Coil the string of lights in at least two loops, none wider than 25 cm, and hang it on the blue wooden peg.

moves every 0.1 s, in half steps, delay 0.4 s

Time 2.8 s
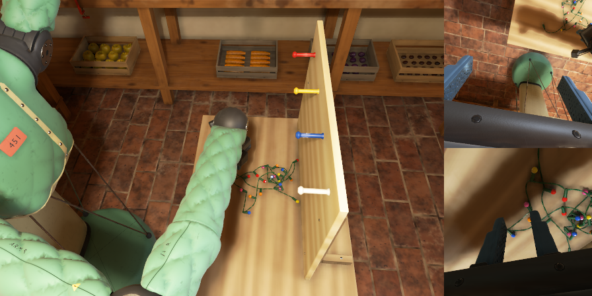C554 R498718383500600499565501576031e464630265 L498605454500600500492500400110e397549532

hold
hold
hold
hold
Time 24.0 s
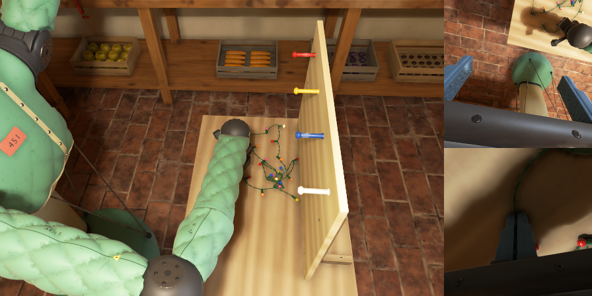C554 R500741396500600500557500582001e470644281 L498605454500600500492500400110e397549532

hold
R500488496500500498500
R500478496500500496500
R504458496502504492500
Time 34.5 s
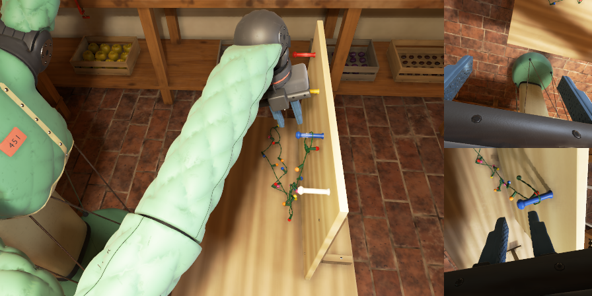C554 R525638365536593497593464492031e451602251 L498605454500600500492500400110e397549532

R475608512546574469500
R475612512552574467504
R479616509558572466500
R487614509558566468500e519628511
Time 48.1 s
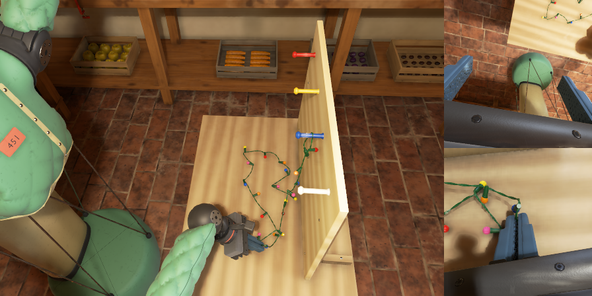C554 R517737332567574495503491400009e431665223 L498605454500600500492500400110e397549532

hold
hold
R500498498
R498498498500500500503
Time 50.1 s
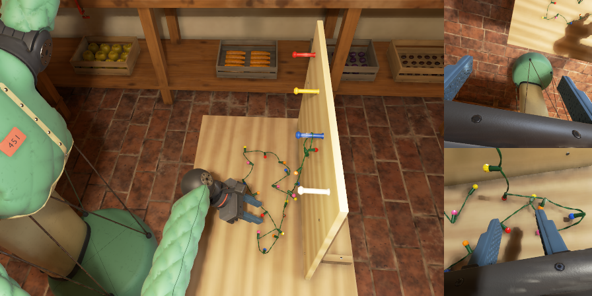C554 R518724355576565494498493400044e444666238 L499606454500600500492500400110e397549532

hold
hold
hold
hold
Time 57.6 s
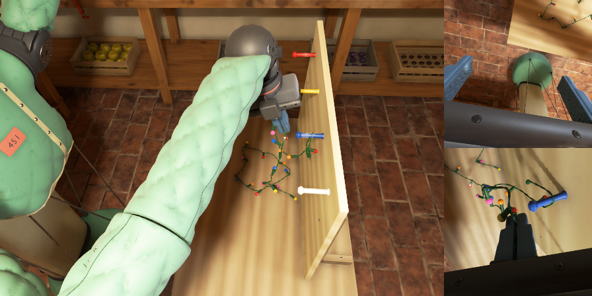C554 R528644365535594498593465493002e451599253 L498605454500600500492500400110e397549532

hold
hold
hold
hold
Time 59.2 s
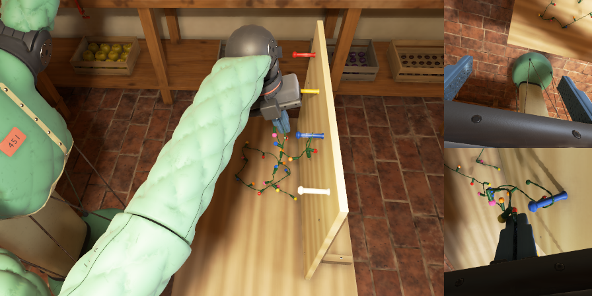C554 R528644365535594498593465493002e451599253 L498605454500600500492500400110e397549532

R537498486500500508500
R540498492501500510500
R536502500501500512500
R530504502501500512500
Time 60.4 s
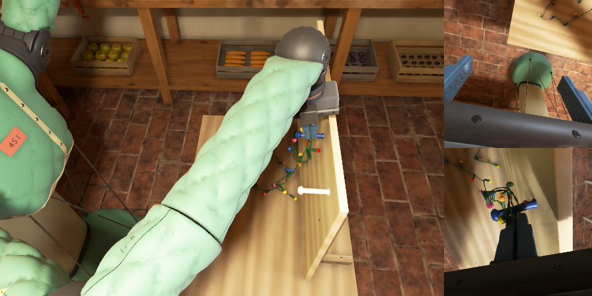C554 R542646361521598498597478493002e456602259 L498605454500600500492500400110e397549532

R498498498502500500514
R498496498502500500506
hold
hold
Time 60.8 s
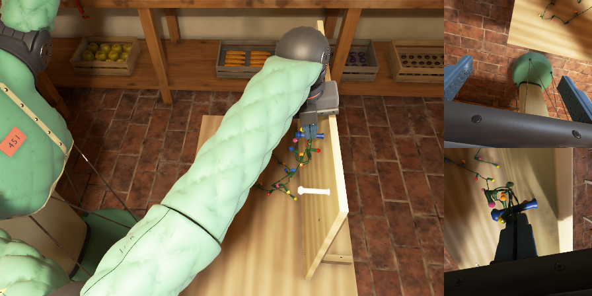C554 R542646362521598498597478493002e456602260 L498605454500600500492500400110e397549532

hold
hold
R498498498500500500510
hold
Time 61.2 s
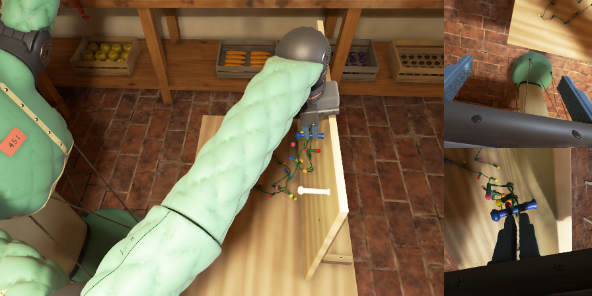C554 R542645362521598499597479493006e456602259 L498605454500600500492500400110e397549532

hold
hold
R496496498
R496494498
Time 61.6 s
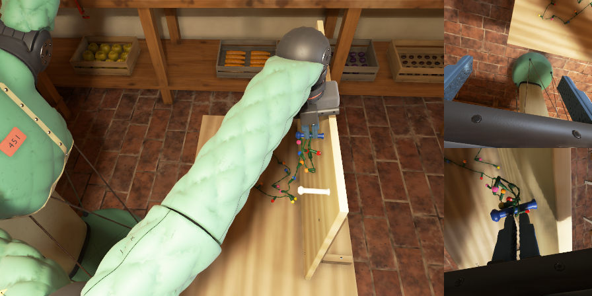C554 R542646362521598499597479493006e456602259 L498605454500600500492500400110e397549532

R494486498500500498500
R490472499500500496500
R480462499500500492504
R460458500499500488500
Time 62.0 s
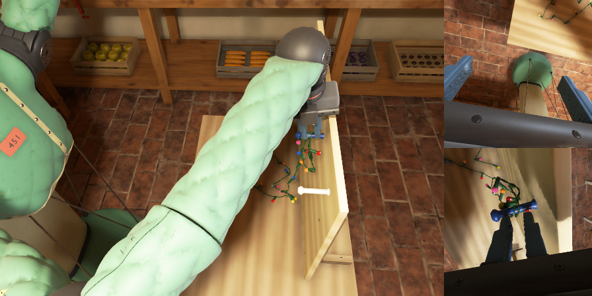C554 R542645362521598499597479493016e456602259 L498605454500600500492500400110e397549532

R436464504499500484510
R408478510499500482500
R393496513499504482504e476484469
R391520515505516482500e483492477
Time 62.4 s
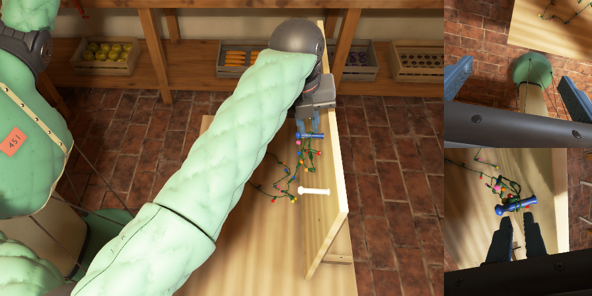C554 R538639362526596499596474493020e454599257 L498605454500600500492500400110e397549532

R405544516513532481500
R431576518525554484500
R457598517535572488503
R471612516541580489500
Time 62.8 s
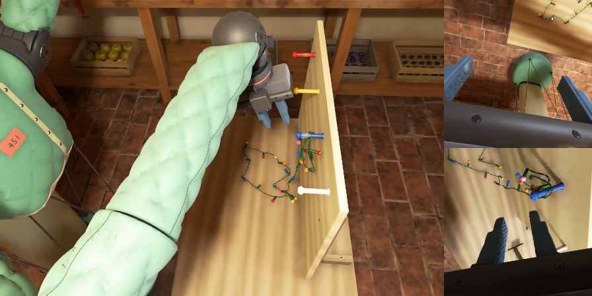C554 R518638365539592497591461489030e448594250 L498605454500600500492500400110e397549532

R475614514545582487500
R477612513547584487500e529586510
R475616514549586487503e529596514
R475620516551586487500e529614518
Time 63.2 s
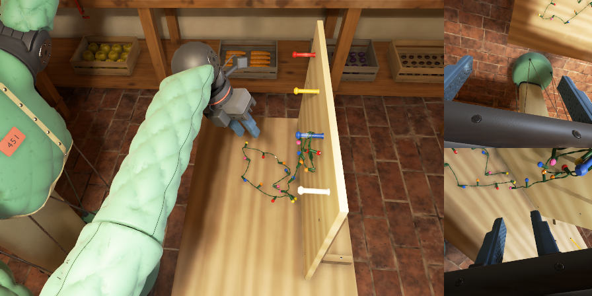C554 R508657369547588497571460442033e450604249 L498606454500600500492500400110e397549532

R477626517555586487500e525630518
R489626517553580489500
R505624514544566491500
R521624513536552494500e507620524
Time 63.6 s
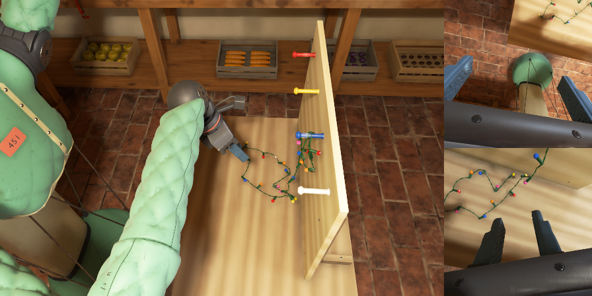C554 R503682372553585496519483403036e455622250 L498605454500600500492500400110e397549532

R531612512526536494500e503596524
R531596510518526497500
R522564505512516499500
R514534501506508500500
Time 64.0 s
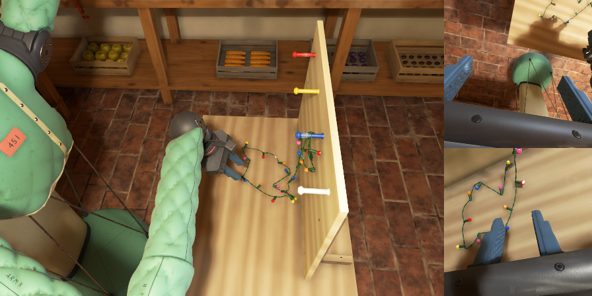C554 R504708375557582496471515405036e458648254 L499605454500600500492500400110e397549532

R504512500
hold
hold
hold
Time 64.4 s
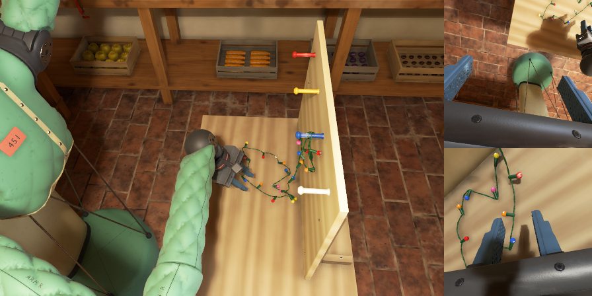C554 R510723377557582496459524412036e458661256 L498605454500600500492500400110e397549532

R500498498
R506504498500502506500
R514512499499504514495
R526522502496506526500
R536532504494508536491
R542540503492510541500e523510553
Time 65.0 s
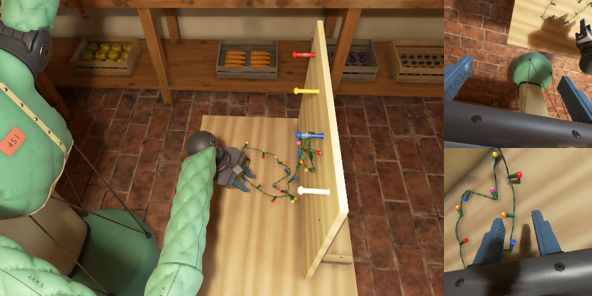C554 R510724377557582496459524412036e458661257 L498605454500600500492500400110e397549532

R540544502494508536500e521516555
R530538498496506526500e515518543
R518536495497504516500e508524532
R510526495e505514520
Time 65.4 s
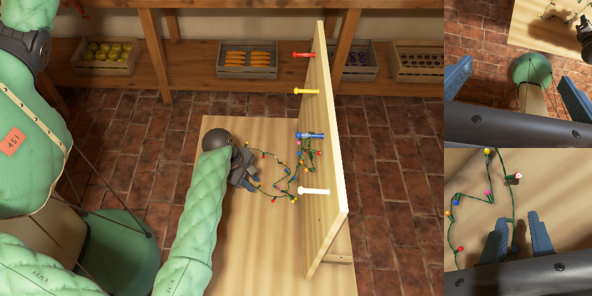C554 R517730378539592491451512414027e461662264 L498605454500600500492500400110e397549532

R504516496e503514514
R500504496
hold
hold
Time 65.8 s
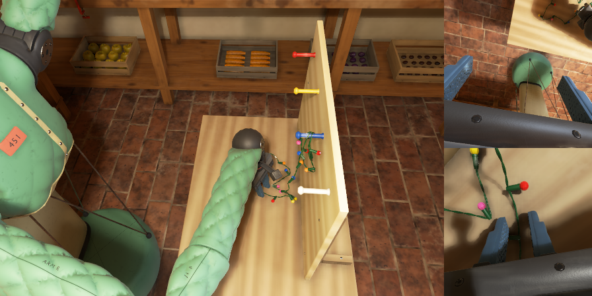C554 R522738378522597487446501416027e463664269 L499606454500600500492500400110e397548532

R498498500
hold
hold
R498498498
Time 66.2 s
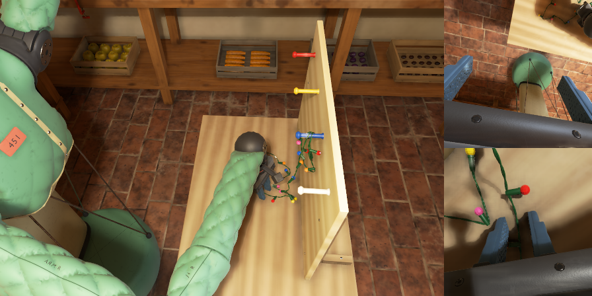C554 R523740377522597486446500416027e463666270 L498605454500600500492500400110e397549532

R500502498
R500506496
R500508496
R498496498
hold
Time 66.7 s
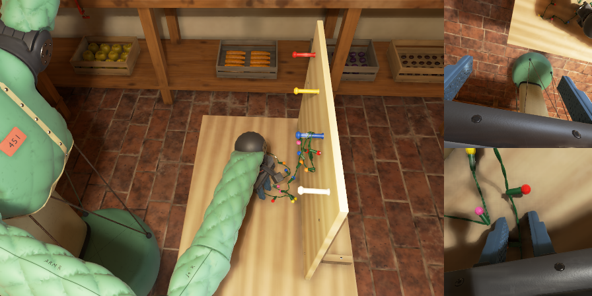C554 R523741377522597486446500416027e463666270 L498605454500600500492500400110e397549532

hold
R498498498
hold
hold
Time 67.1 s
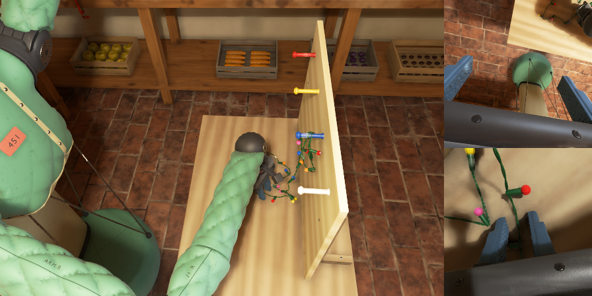C554 R523741377522597486446500416027e463666270 L498605454500600500492500400110e397549532

R498498498500500500473
hold
hold
hold
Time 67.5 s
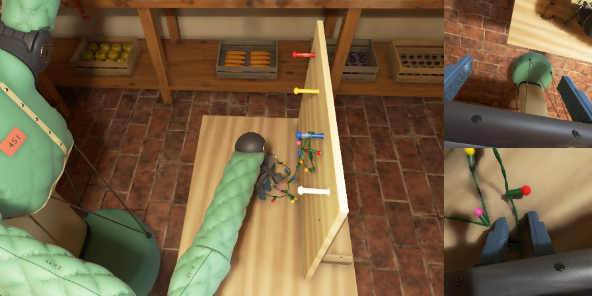C554 R523741377522597486446500416027e463666270 L498605454500600500492500400110e397549532

hold
hold
hold
hold
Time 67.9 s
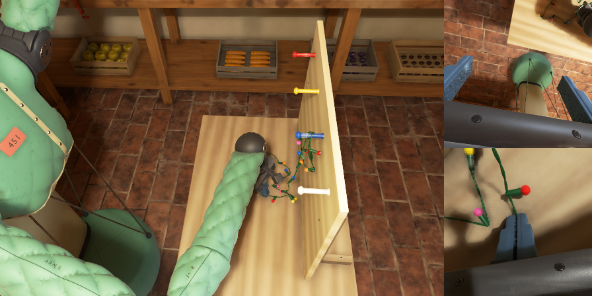C554 R523741377522597486446500416001e463666270 L498605454500600500492500400110e397549532

hold
R500494498502498494500
R500490498501496486500
R502484496501492476500
R502478496500488466500
R504472494497484454500
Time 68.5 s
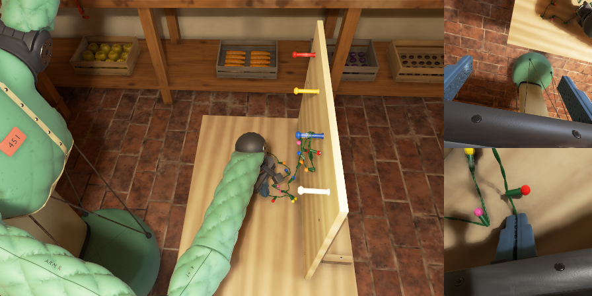C554 R523741377522597486446500416001e463666269 L498605454500600500492500400110e397549532

R506468494497484448500
R504464494495482446500e493490480
R502460494493482448500e495488484
R496450498485476459500e502474494
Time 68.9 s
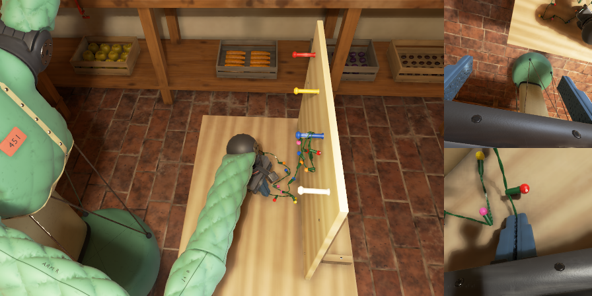C554 R524738377541590488453510412001e461664265 L498605454500600500492500400110e397549532

R488440505474472470500e510454503
R479422511461464486500e517422511
R471410516452460499500e519396517
R469398516446456509500e517372521 Le516500493
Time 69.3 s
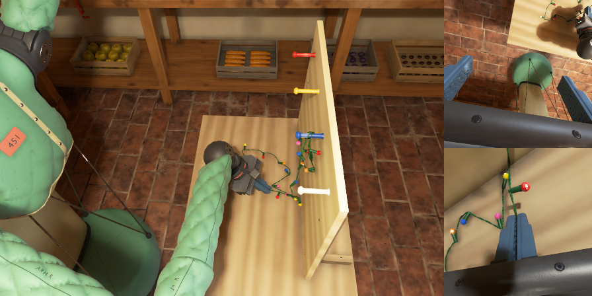C554 R525731376572569492471520407001e460660260 L498605454500600500492500400110e397549532

R469392514445456515500e509364519
R474392508451460517500e499368514
R480390503457462517500e491378509
R486384499463466516500e484386503
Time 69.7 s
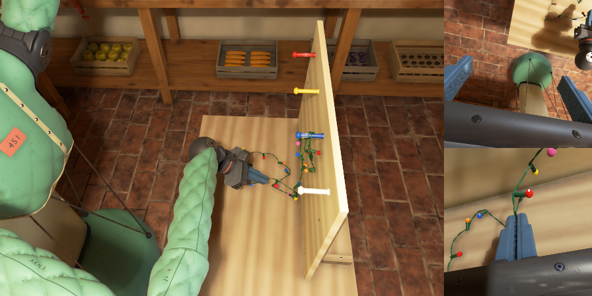C554 R521715379579561494498493400001e463639263 L498605454500600500492500400110e397549532

R488386495467468518500e478398501
R492386495469468518500e472402496
R494382492469466516500e468406494
R497388486467462518500e465418490
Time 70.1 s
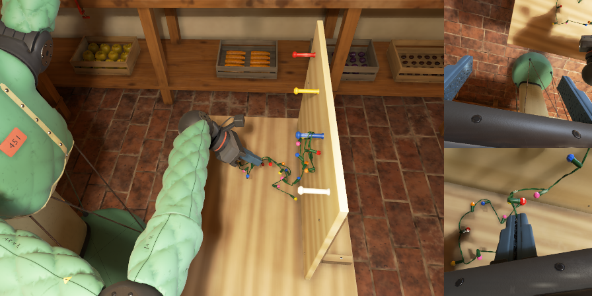C554 R517695380575566495525465410001e462618264 L498605454500600500492500400110e397549531

R503394476465458522500e463430484
R510398463466452526500e460442476
R517406457466448528500e466458474
R529424452470450530500e479480479
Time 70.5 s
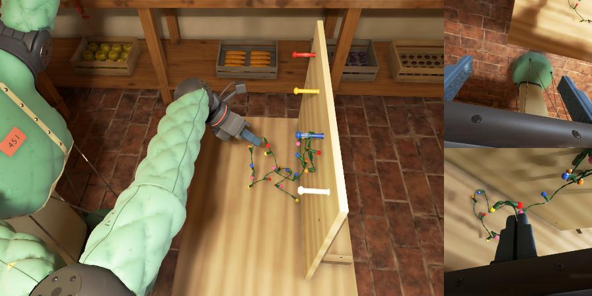C554 R515670379567574495552449432001e454592262 L498605454500600500492500400110e397549532

R537444458478456531500e493498490
R542462463486468527500
R540478471491478523500
R531492480495488516500
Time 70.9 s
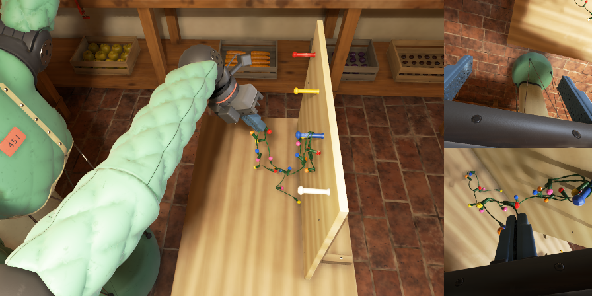C554 R518650372553585496580449468001e446581256 L498605454500600500492500400110e397548531

R519496489499494510500
R508496494
hold
hold
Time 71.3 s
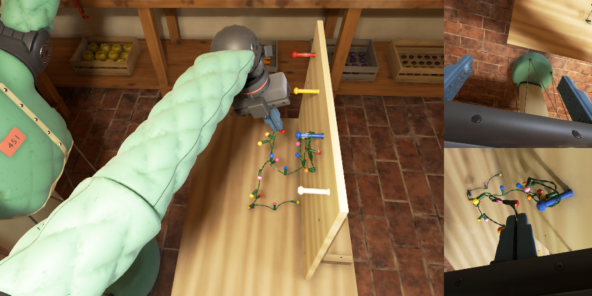C554 R527644366537593498593463491002e446583256 L499605454500600500492500400110e397549532

R498498498
hold
hold
hold
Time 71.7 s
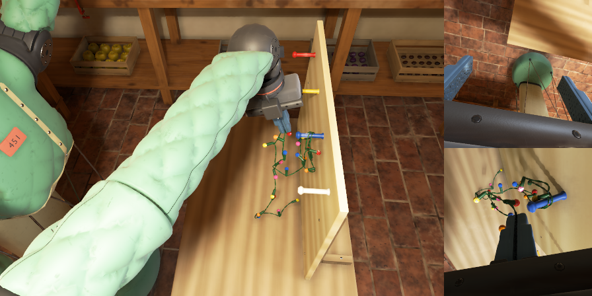C554 R528644365534594498594466492002e446583256 L498605454500600500492500400110e397549532

hold
hold
hold
hold
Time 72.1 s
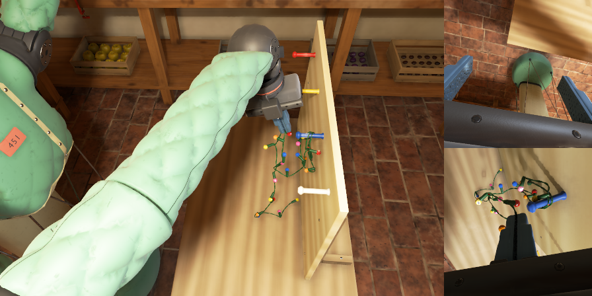C554 R529644365534594498594466492002e446583256 L498605454500600500492500400110e397549532

hold
hold
hold
hold
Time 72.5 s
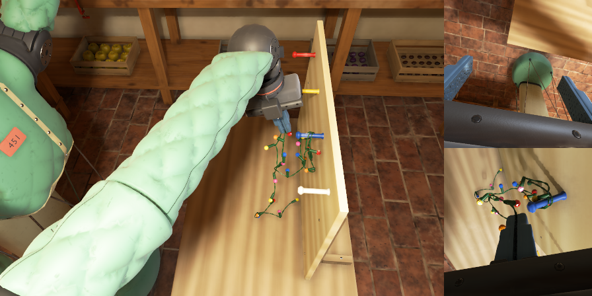C554 R529644365534594498594466492002e446583256 L498605454500600500492500400110e397549532

hold
hold
hold
hold
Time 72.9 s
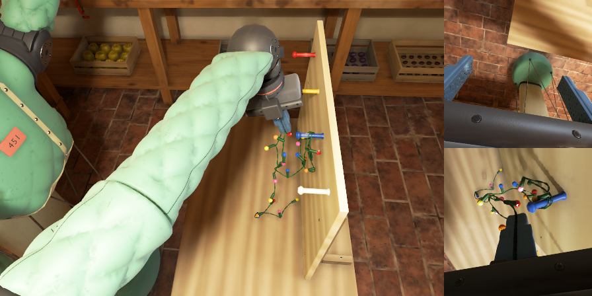C554 R529644365534594498594466492002e446583256 L498605454500600500492500400110e397549532

hold
hold
hold
hold
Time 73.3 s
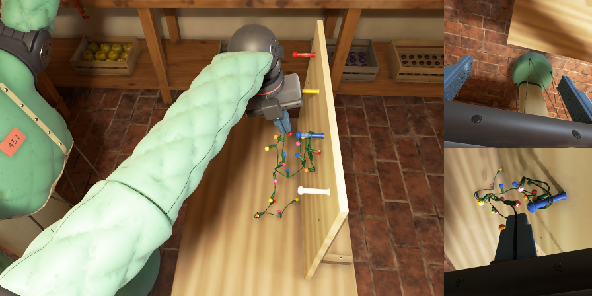C554 R529644365534594498594466492002e446583256 L498605454500600500492500400110e397549532

hold
hold
hold
hold
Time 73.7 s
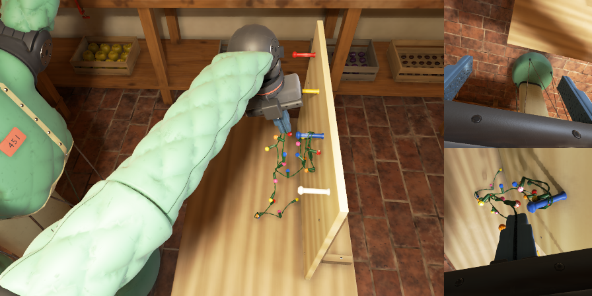C554 R529644365534594498594466492002e446583256 L498605454500600500492500400110e397549532

hold
hold
hold
hold
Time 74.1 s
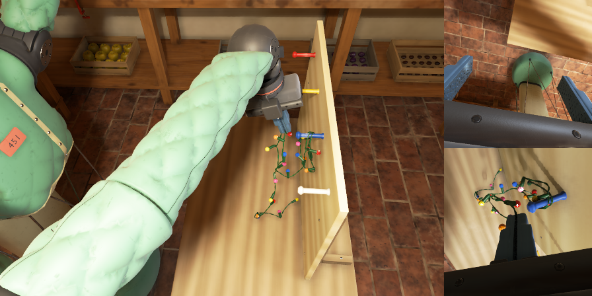C554 R529644365534594498594466492002e446583256 L498605454500600500492500400110e397549532

hold
hold
hold
hold
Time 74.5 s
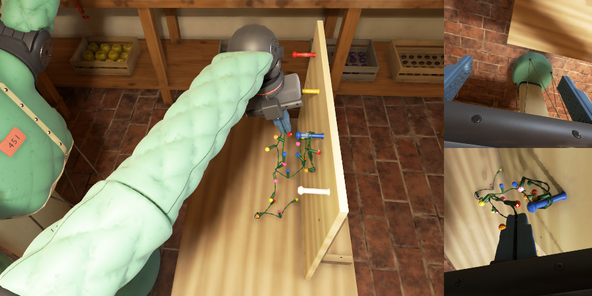C554 R529644365534594498594466492002e446583256 L498605454500600500492500400110e397549532

hold
hold
hold
hold
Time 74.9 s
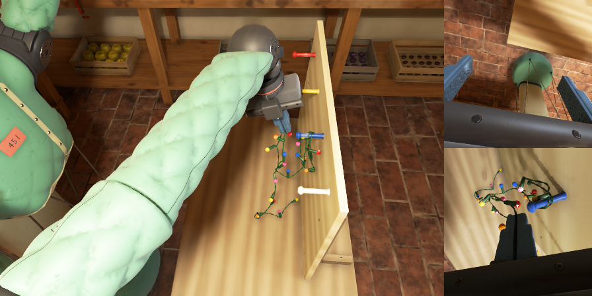C554 R529644365534594498594466492002e446583256 L498605454500600500492500400110e397549532

hold
hold
hold
hold
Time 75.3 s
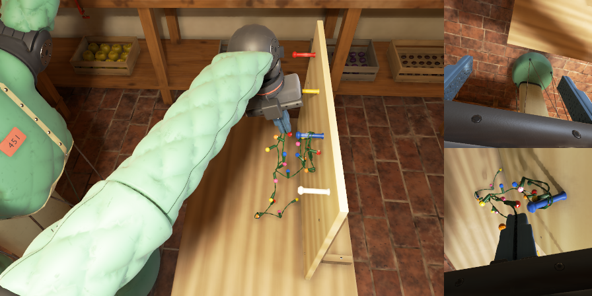C554 R529644365534594498594466492002e446583256 L498605454500600500492500400110e397549532

hold
hold
hold
hold
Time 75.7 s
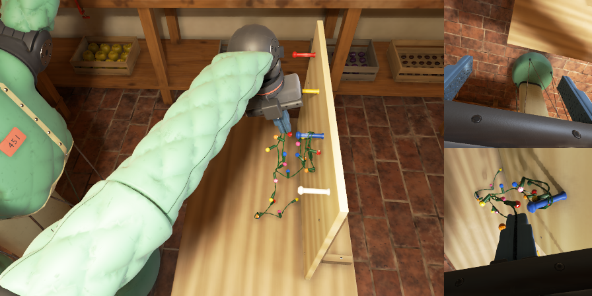C554 R529644365534594498594466492002e446583256 L498605454500600500492500400110e397549532

hold
hold
hold
hold
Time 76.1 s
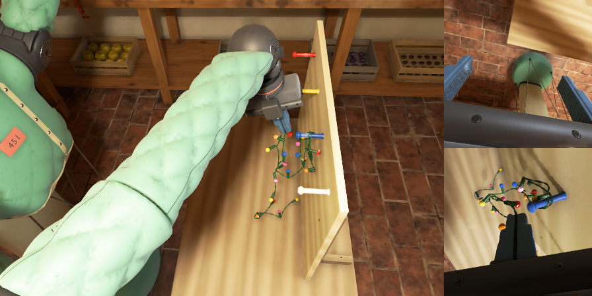C554 R529644365534594498594466492002e446583256 L498605454500600500492500400110e397549532

hold
hold
hold
hold
